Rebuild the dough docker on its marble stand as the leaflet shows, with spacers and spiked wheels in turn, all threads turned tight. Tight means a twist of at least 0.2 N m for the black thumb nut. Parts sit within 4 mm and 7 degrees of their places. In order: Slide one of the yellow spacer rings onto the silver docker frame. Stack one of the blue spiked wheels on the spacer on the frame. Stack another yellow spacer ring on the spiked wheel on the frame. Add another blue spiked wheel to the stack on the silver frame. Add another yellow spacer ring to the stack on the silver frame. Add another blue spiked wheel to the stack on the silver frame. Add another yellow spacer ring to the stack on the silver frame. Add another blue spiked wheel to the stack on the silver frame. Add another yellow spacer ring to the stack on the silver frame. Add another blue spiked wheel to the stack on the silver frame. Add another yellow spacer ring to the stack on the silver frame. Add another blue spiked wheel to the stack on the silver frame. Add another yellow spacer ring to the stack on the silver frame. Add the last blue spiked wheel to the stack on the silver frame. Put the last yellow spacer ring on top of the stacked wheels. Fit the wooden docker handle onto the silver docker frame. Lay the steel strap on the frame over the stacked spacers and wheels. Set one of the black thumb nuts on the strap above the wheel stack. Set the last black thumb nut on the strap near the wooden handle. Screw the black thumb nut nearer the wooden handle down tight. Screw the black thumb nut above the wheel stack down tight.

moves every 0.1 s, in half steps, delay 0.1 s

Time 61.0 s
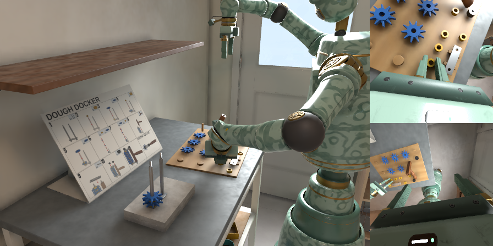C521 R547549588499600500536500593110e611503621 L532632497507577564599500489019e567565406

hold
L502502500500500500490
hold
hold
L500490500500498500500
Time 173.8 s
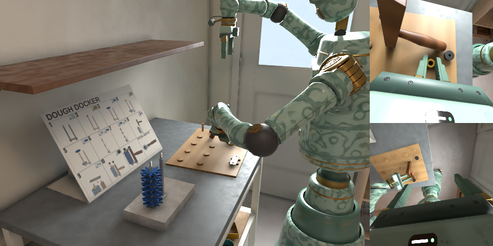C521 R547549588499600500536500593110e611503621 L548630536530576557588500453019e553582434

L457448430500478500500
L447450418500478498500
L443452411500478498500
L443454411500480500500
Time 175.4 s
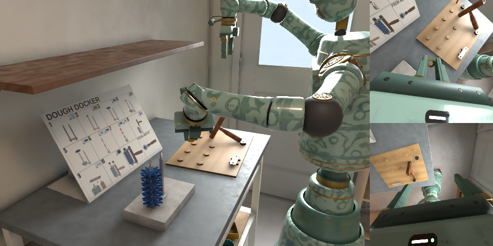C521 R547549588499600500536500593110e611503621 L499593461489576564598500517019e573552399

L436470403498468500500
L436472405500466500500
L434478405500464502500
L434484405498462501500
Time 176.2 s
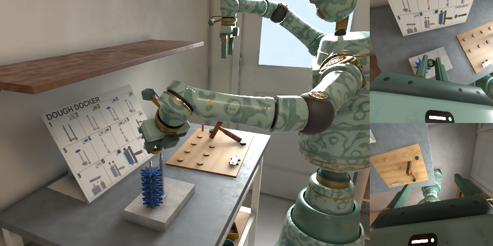C521 R547549588499600500536500593110e611503621 L475587427463577553581500558019e568553402

L497514497
L500506500500496500500
hold
L502500500500500500500
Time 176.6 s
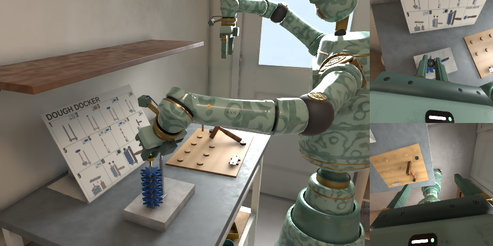C521 R547549588499600500536500593110e611503621 L474590426460577551579500562019e569553402

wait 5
L501498502
hold
hold
hold
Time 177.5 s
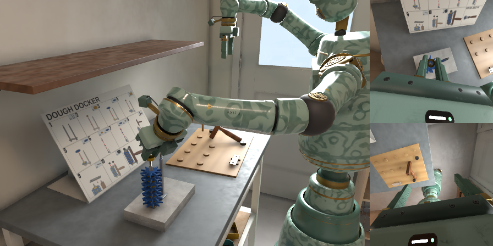C521 R547549588499600500536500593110e611503621 L475590426461577551579500561019e569553402

L500500500
L500504500
L500506502
L501508502
L502510500
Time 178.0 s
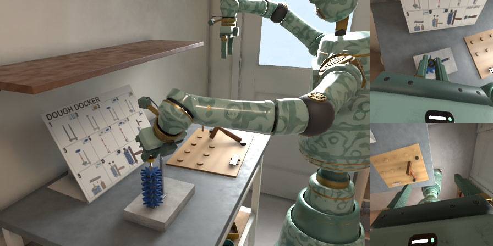C521 R547549588499600500536500593110e611503621 L474591427461577551579500561019e569553402

L502512499
L500512498
L500510500
L502510500
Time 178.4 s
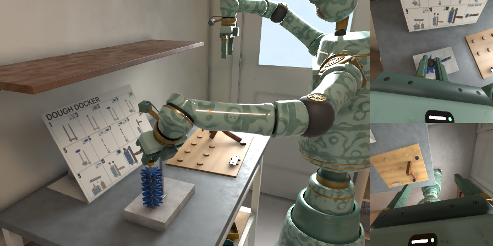C521 R547549588499600500536500593110e611503621 L474594426461577551579500562019e569554402

L502510500
L502510500
L500512500
L500512500
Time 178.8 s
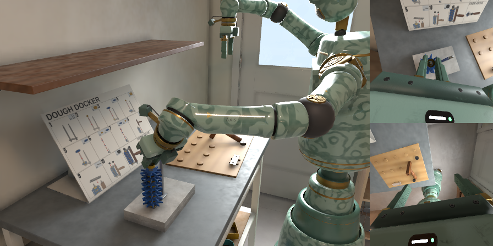C521 R547549588499600500536500593110e611503621 L474596426461577551579500561019e569555402

L500510500500500500510
hold
hold
hold
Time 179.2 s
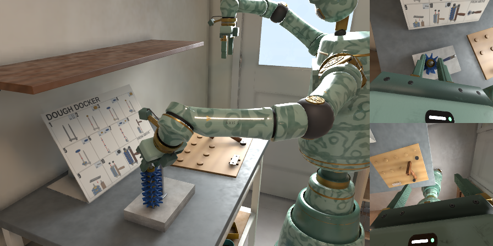C521 R547549588499600500536500593110e611503621 L474598426461577551579500561029e569555402

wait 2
L502488500498506500504
L505476505495516497500
L515464524489534493500
L526458545482552490500
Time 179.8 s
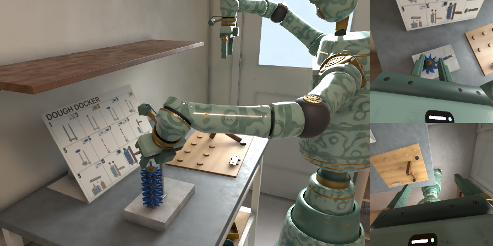C521 R547549588499600500536500593110e611503621 L476594428469579552586500551033e566555405

L537466572476566488500
L545480590471574491500
L549492600470576495500
L549496598470576497500
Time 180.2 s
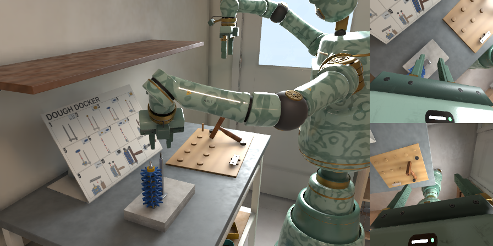C521 R547549588499600500536500593110e611503621 L485589448500591541600501497033e557554413

L550498596471574501500
L552500596472574506500
L554504595473574508500
L555508591474572513500
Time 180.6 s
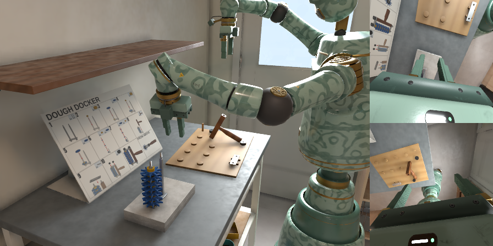C521 R547549588499600500536500593110e611503621 L494589465511597522588501453033e551554420

L555512589478570515500
L557514589482568516500
L557512589484560517500
L557512591486554517500
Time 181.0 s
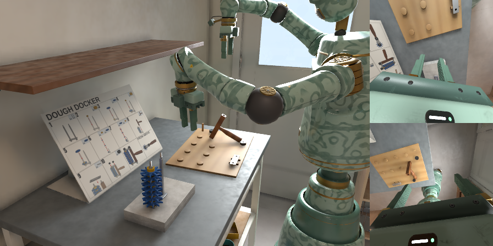C521 R547549588499600500536500593110e611503621 L506592483504600503557500418033e548556426

L555510591490548518500
L555510591492546519500
L555510591494542517500e479518555
L556508593496538518500
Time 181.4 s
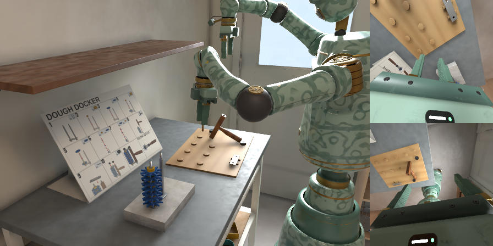C521 R547549588499600500536500593110e611503621 L517594502490599497526500404033e543558436

L556508595498536518500
L556508595498534518500
L556508595500534516500
L554508595502532517500
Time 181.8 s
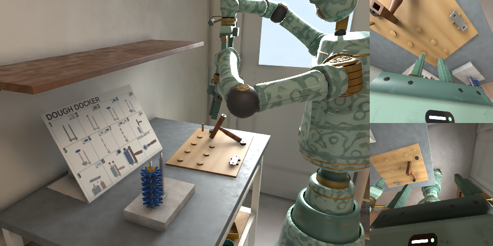C521 R547549588499600500536500593110e611503621 L529596522476597499502500400033e539559451

L556508595502534517500
L554508595502534517500
L549510587504534517500
L538514575505534515500
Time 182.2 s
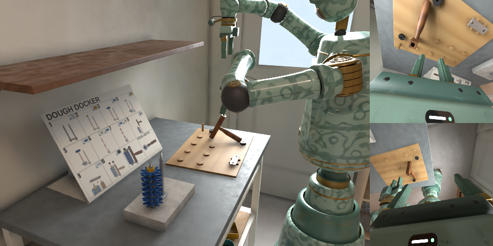C521 R547549588499600500536500593110e611503621 L540598541465593508478500403033e539562468

L521516550505530514500e513548534
L506516528504524509500e514550511
L500512510503514505500
hold
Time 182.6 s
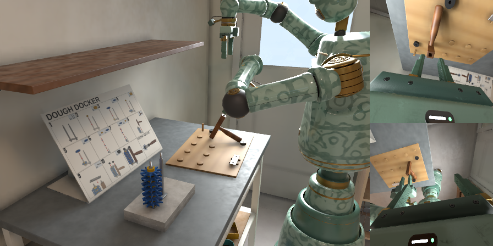C521 R547549588499600500536500593110e611503621 L543601549461590517461500408033e541570473

hold
hold
hold
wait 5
L498510500500498500500
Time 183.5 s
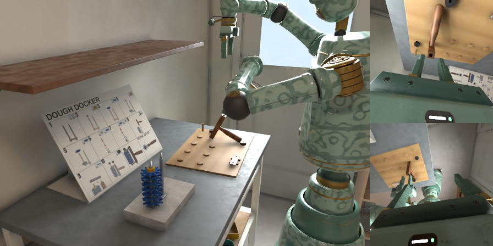C521 R547549588499600500536500593110e611503621 L543601548461590517461500408033e541570473

L495520503
L490530506500496502500
L488534507
L486532505
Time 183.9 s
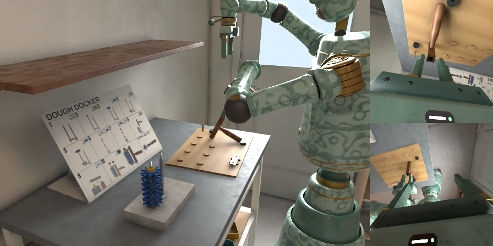C521 R547549588499600500536500593110e611503621 L541607550460590515463499407033e543575473

L488528506
L491522504
L493518503
L496510501
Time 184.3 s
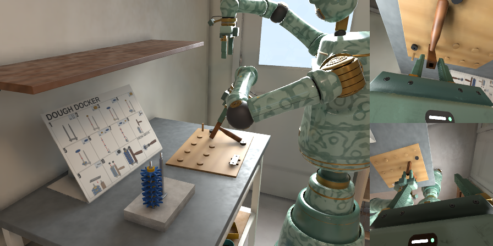C521 R547549588499600500536500593110e611503621 L538612551460590516463500407033e544579473

hold
hold
L502500500500500500476
hold
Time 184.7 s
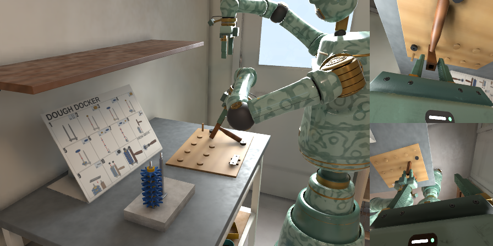C521 R547549588499600500536500593110e611503621 L538613551460590516463500407020e545579473

hold
hold
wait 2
L500490498500496498500e499498504
L499478494500490498500e495486505
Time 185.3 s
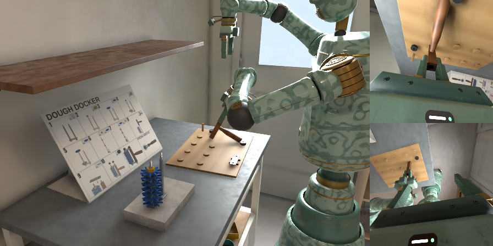C521 R547549588499600500536500593110e611503621 L538612551460590516463500407020e545579473

L491460477499482494500
L479446456496476489500
L466438433495474485500
L459438419495474485500
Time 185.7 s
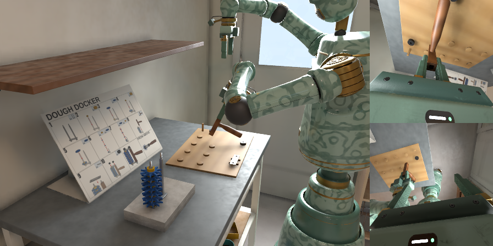C521 R547549588499600500536500593110e611503621 L535604545463593509476500403020e540569468

L455438410498472483500e486438429
L454440407498472483500e493444424
L454444407499470485500e499446426
L454446405499470487500e505448427
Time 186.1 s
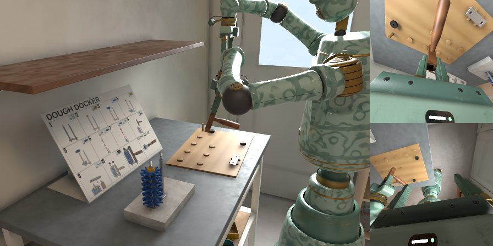C521 R547549588499600500536500593110e611504621 L524590524474597501498501400020e538557453

L452448405499468487500e510452429
L452448405501464488500
L452450405502462490500
L451454402502462492500
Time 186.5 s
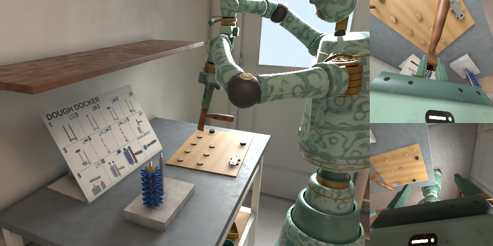C521 R547549588499600500536500593110e611503621 L516581507482598497519501402020e541547439

L451458402502462492500
L453460403502462492500e526454449
L453460403501462494500
L453462403503462495500
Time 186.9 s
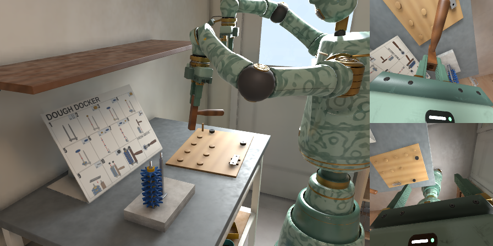C521 R547549588499600500536500593110e611503621 L505573487489599495545500411020e546539428

L453466401503462495500
L454470399503464495500
L454472399503466497500e515480479
L454474397503466497500
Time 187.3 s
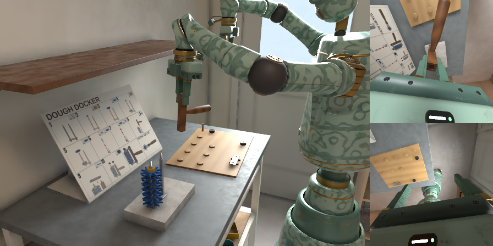C521 R547549588499600500536500593110e611503621 L494565463495600495569500428020e550535423

L454476397503466497500
L455482401503466497500
L461492413504468499500
L467502429504470499500
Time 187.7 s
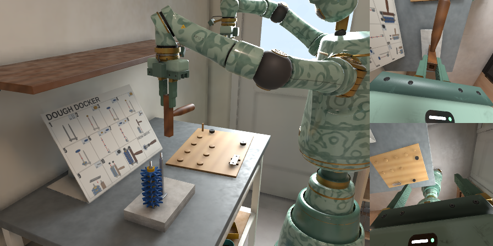C521 R547549588499600500536500593110e611503621 L484562443499600499585500447020e550532423

L480512454502478499500
L492518482500488500500
L499514498500494502500
hold
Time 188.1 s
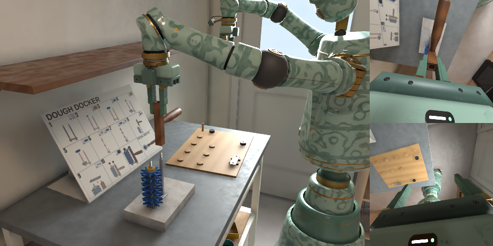C521 R547549588499600500536500593110e611503621 L481565437500600500590500457020e549533424

L502500500500500500500
hold
hold
hold
hold
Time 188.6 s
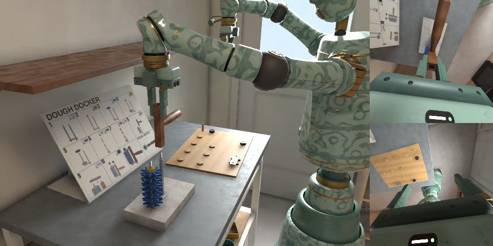C521 R547549588499600500536500593110e611503621 L481565437500600500590500457020e549533424

L502500500
L502506500
L502510500
L502510500
L502510500
